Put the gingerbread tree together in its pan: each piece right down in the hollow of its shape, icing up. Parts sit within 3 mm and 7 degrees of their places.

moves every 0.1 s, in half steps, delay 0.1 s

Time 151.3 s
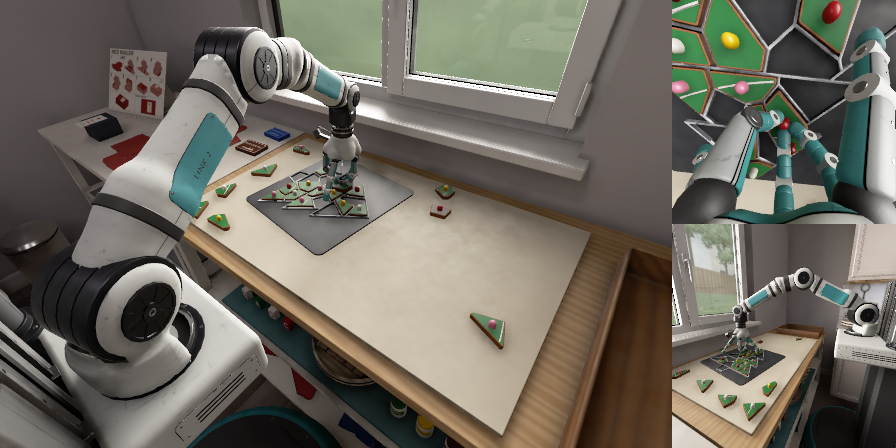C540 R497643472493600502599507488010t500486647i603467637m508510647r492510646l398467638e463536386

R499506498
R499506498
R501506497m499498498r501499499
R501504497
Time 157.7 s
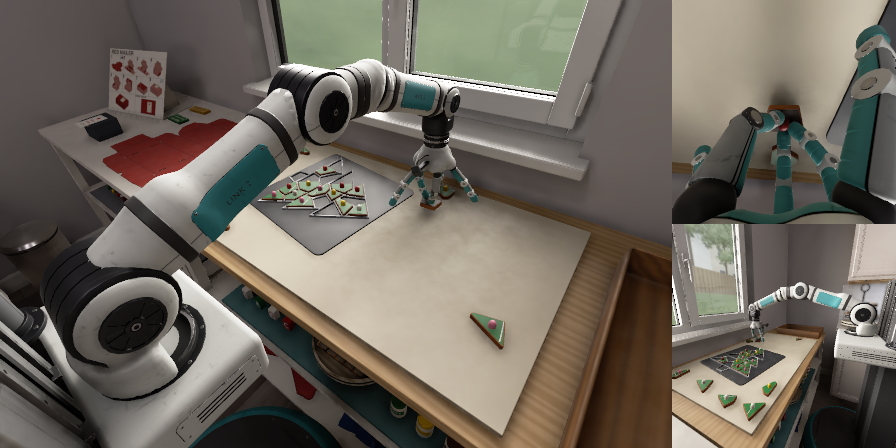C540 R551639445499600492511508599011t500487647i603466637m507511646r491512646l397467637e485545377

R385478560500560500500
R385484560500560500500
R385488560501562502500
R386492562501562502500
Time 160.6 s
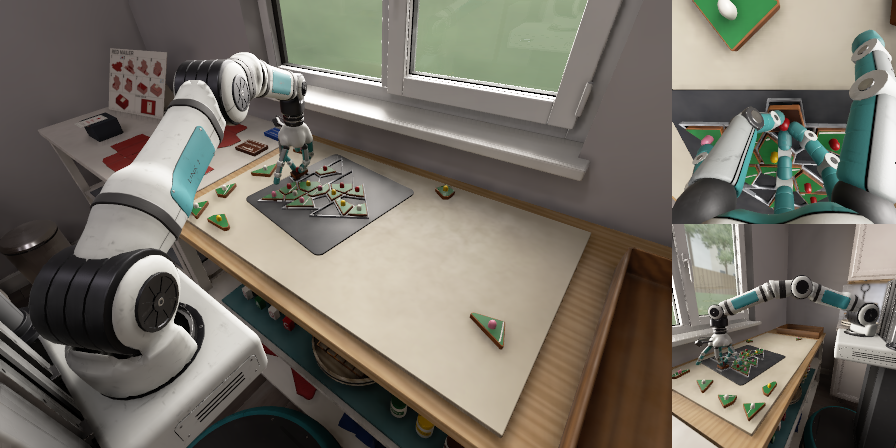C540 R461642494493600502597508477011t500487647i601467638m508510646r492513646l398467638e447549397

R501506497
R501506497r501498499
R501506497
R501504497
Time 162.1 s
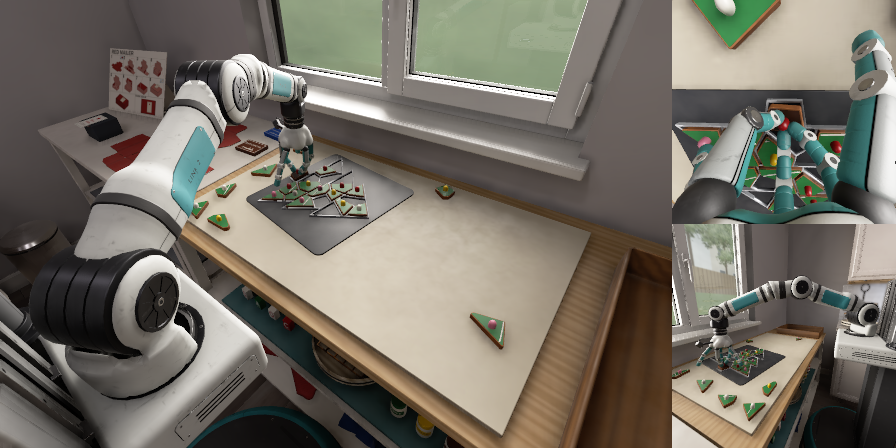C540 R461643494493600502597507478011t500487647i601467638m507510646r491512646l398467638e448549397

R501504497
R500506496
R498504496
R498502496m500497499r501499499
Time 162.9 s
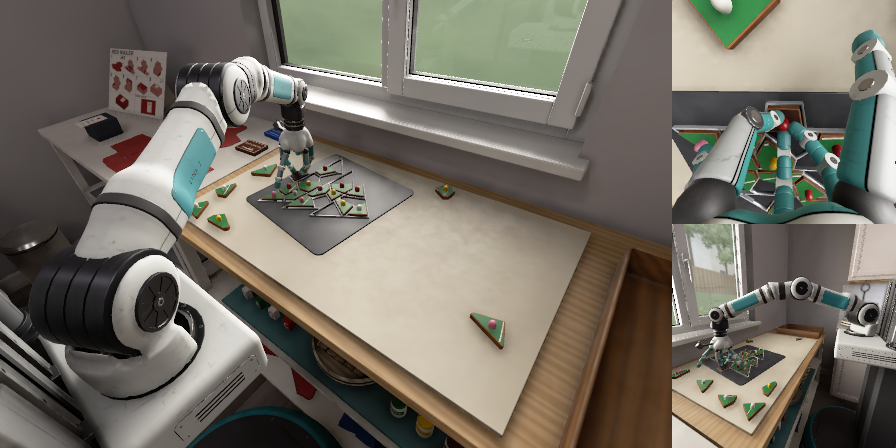C540 R461645494493600502597508478011t500487647i601467638m508510646r492512646l398467638e448550397

R500496496t500501500m499499500r501500500
Rt500499500m500501500r500501500
Rr499501500
Rt500499499m501501499
R501496497t500499500r499501500
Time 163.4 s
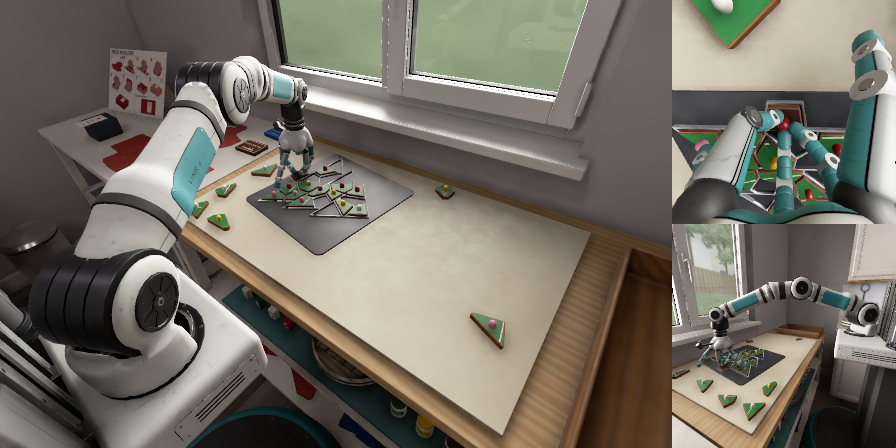C540 R461644494493600502597507478012t500485648i601467638m508511647r492512646l398467638e448549397

R501494497t500497500m502503500r498503500
R501490497t500494500i504499498m503505501r497505501l496499498
R499484498i507498495r497504501l493497495
R501478497t500497499i508497494m502503500l492497494
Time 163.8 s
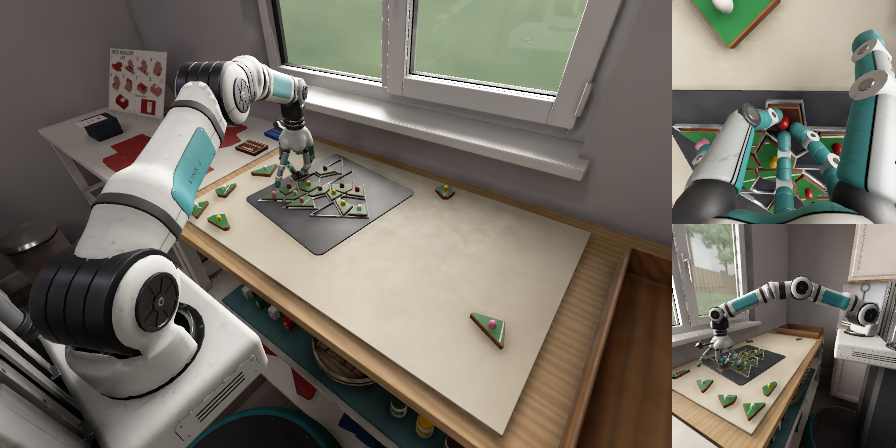C540 R461643494493600502597507478021t500481647i604466637m510514646r489516646l395466636e448549397

R504474495500496500500i507498494r499500500l495498495
R510474493500490500500i505498496l496499496
R526476489501474502500l497499497
R544478484499456503500i502499498
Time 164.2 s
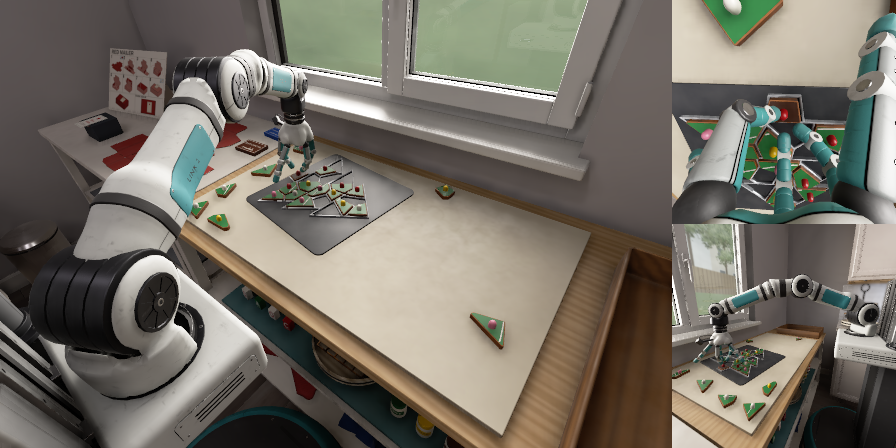C540 R463638493493600501598508484024t500479646i611464631m511516646r488517646l389464631e449547396

R562482481499440503500
R571486477499428503500
R574490468499422503500
R572494460499422503500
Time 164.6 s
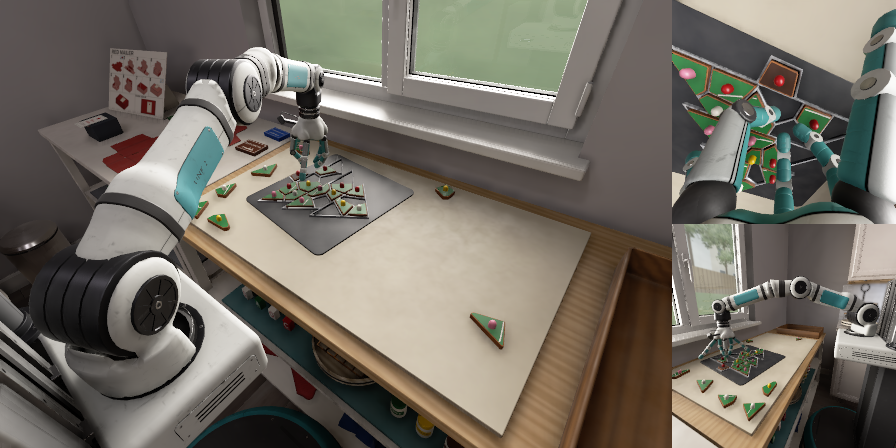C540 R477635489491600497595510531025t500479646i613463629m512516646r488516646l388464629e456549395

R571496454497422504500
R566496450496420502500
R565498452496420502500
R567496456496422502500
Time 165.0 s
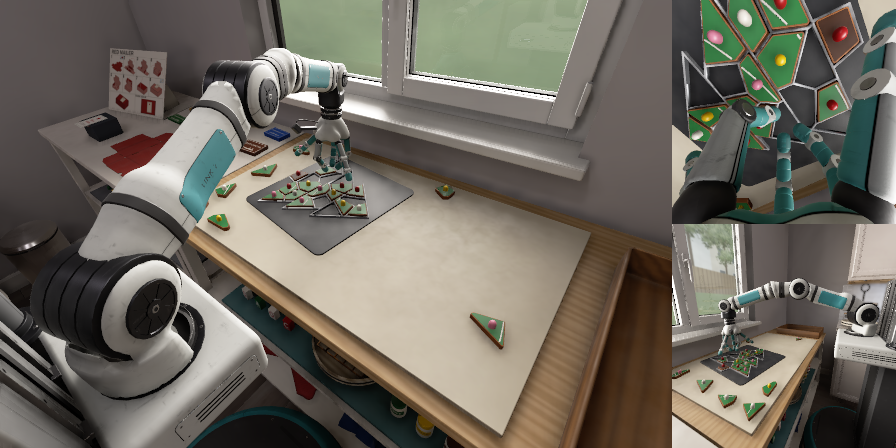C540 R490635481492599491566512574025t500479646i613463629m512516646r488516646l388464629e461548393

R567500461496422502500
R568498467497422499500
R571498472497422499500
R571498477496420500500
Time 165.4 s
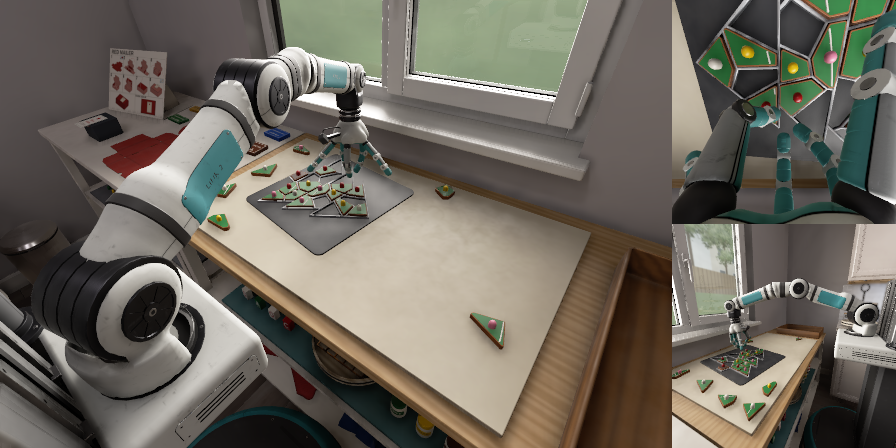C540 R506635472498599486513515598025t500479646i613463629m512516646r488516646l388464629e466548391

R575498479495420498500
R577496483496422497500
R581498487499422498500
R584498492498422496500
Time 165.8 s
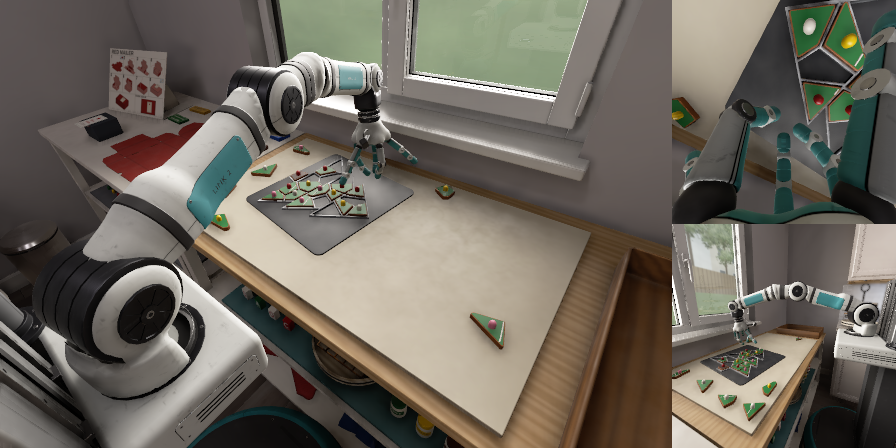C540 R522635468508598484455518588025t500479646i613463629m512516646r488516646l388464629e471551390

R587496493498422496500
R587498493498420496500
R588498491500420496500
R583498486500422496500
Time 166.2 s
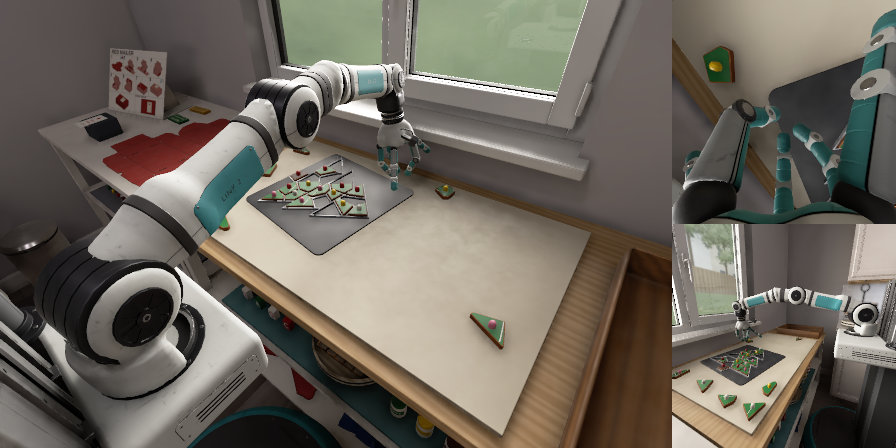C540 R544635467518598492411520540025t500479646i613463629m512516646r488516646l388464629e479558387

R580496481500422496500
R577498476500424496500
R569500477502432495500
R560504480503442496500l497497497
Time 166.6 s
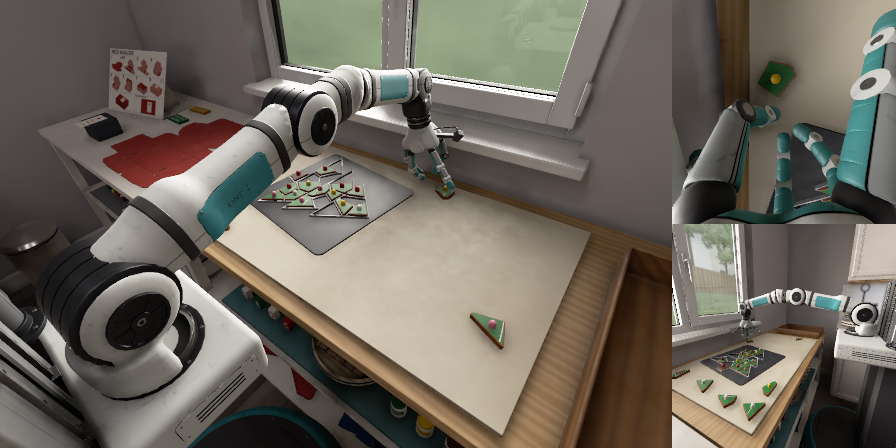C540 R561635464522597503404523484025t500479646i613463629m512516646r488516646l389465631e486557382

R544508484501456497500l497497497
R531510486501468497500l499499499
R516506492500482500500
R508502494500492500500l501501501
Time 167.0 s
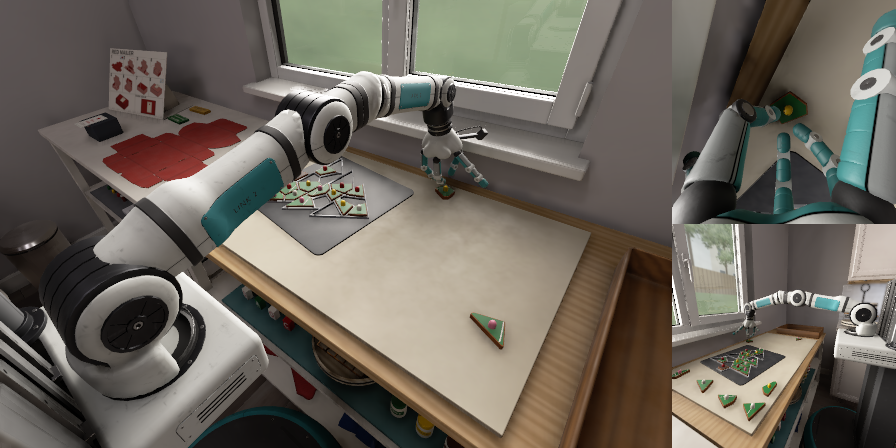C540 R571637461522597511413524456025t500479646i613463629m512516646r488516646l386462628e490560379

R500502496
hold
hold
hold
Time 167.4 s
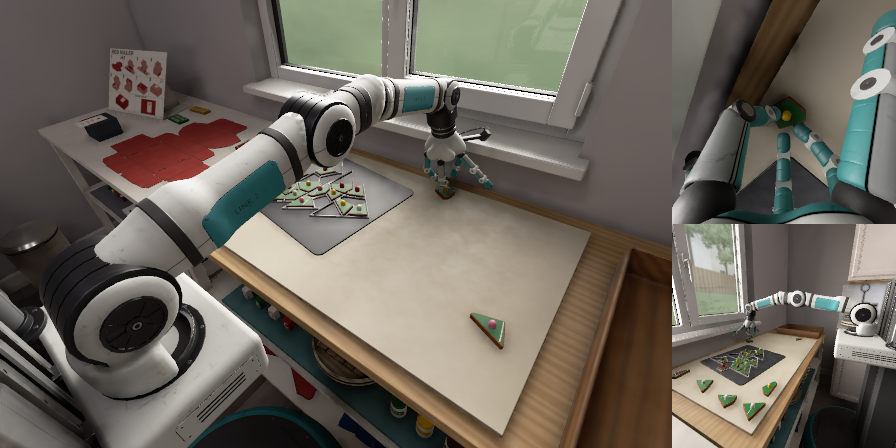C540 R571638461522597511414524455025t500479646i613463629m512516646r488516646l387463629e490560379

hold
hold
R496498497
hold
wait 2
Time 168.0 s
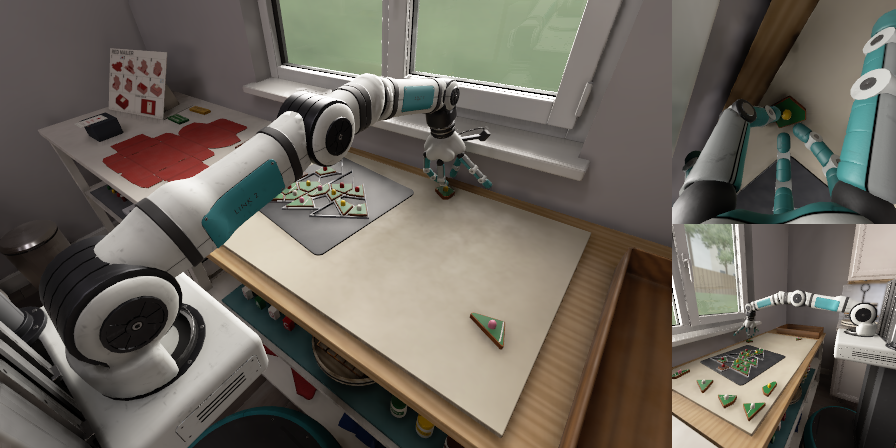C540 R571638461522597511414524455025t500479646i613463629m512516646r488516646l387463629e490559379

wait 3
R499512498t500503500m499498500r502498500
R499526498t500502499m499499499r501499499l501500501
R501532497t500503499i497501503m499498499r502498499l505502504
R501526497t500501500i499500500m499498500r501498500l499500500
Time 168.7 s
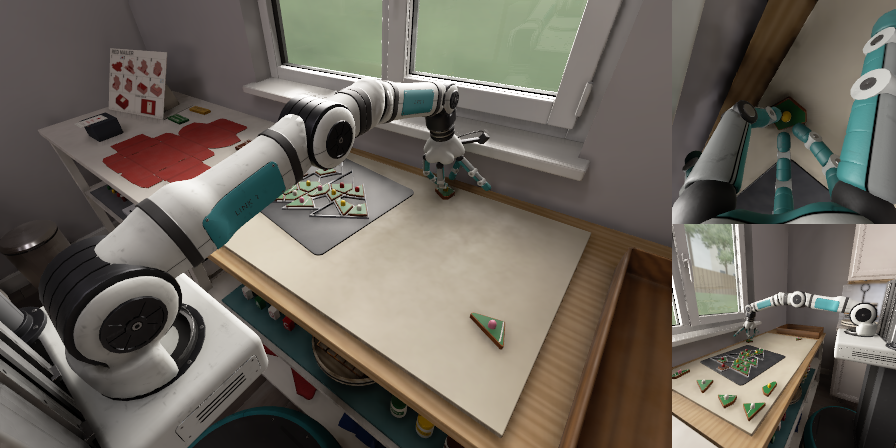C540 R571642461522597511414524455021t500481646i613463629m511515646r489515646l388463629e490562380

R498520496t500503501m498498501r502498501l499500499
R498510496i502500498m498498501r502497501
R498504496t500504500i503499497m498497500r503496500
R498504496t500505500m497496500r503496500
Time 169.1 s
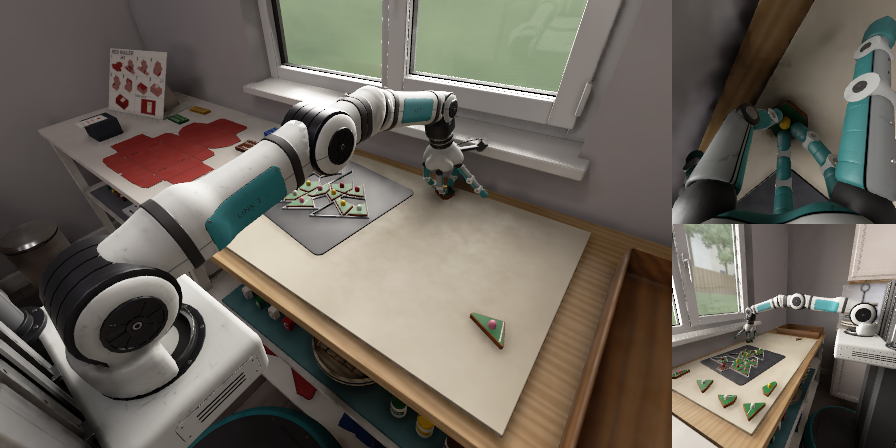C540 R571645461522597511414524455016t500484646i609464633m509513646r490513646l388464630e490564380

R501504497r503497500
R501504497t500500499m500501500r500501500
Rt500503498i502500498m499499499r502498499l502500502
Ri500501500l504501504
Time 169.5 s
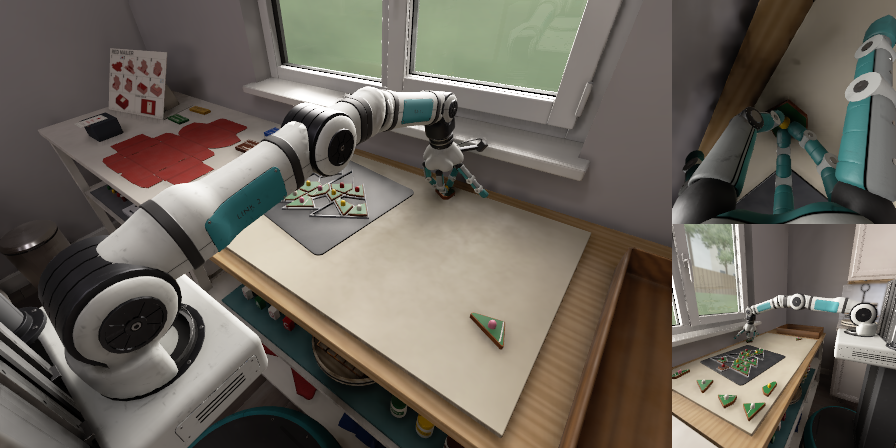C540 R571645461522597511414524455010t500486647i610464632m508510646r492510646l388464629e490564380

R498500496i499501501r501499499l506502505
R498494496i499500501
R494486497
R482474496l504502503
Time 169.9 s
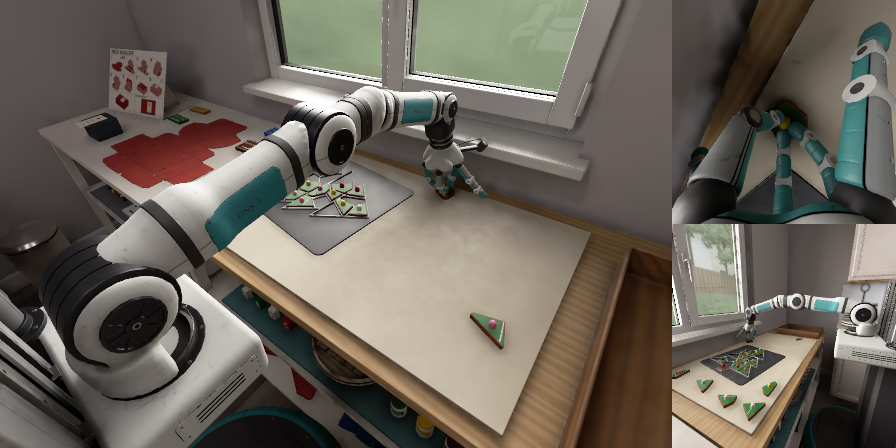C540 R571645461522597511414524455010t500487646i606466635m508511646r492510646l393465634e490564380

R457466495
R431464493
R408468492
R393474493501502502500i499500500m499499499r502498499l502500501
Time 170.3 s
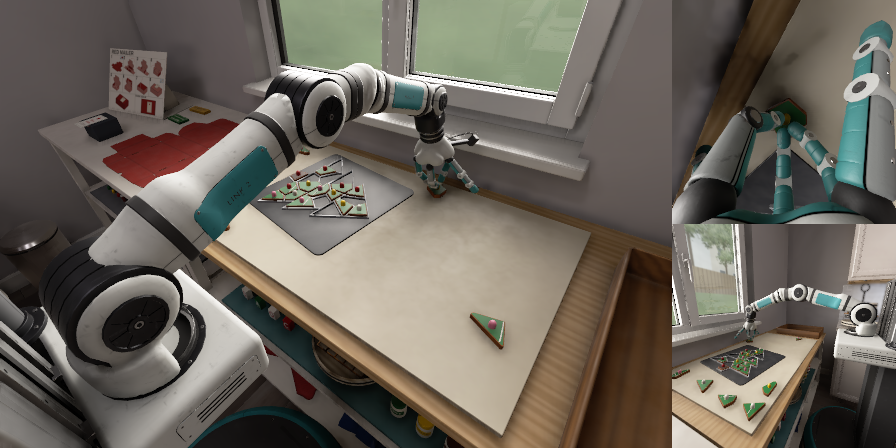C540 R562640461522597511414525455008t500489646i607465634m507510646r493510646l397467637e485548379

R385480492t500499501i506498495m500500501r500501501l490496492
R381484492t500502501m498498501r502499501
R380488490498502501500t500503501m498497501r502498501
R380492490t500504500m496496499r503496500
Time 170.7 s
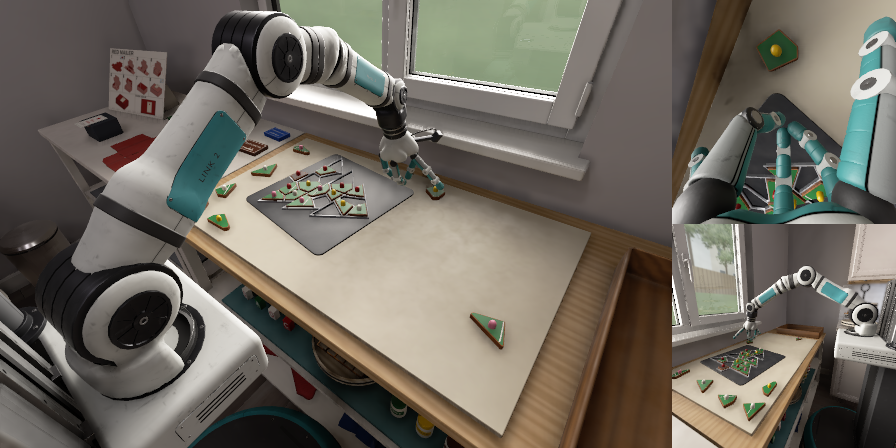C540 R534635459522597512414525456006t500490646i611464630m507509647r493509647l389464631e469526375

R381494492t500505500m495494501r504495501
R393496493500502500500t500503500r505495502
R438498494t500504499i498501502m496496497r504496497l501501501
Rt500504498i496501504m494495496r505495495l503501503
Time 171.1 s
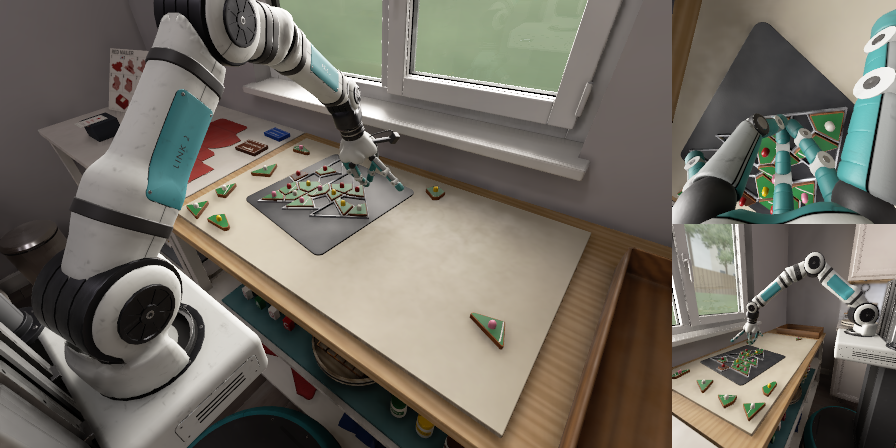C540 R512634458523597511413525457001t500494647i612463629m506507650r493507650l387463629e460518374

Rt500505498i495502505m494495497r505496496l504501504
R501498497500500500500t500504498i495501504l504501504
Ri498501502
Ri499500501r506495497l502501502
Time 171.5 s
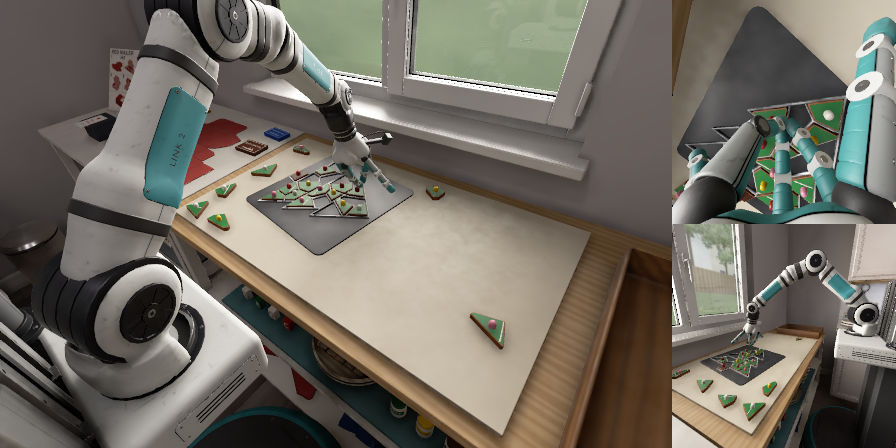C540 R509634458523597511413525457000t500495647i606465635m506506650r493506650l391465633e459518373

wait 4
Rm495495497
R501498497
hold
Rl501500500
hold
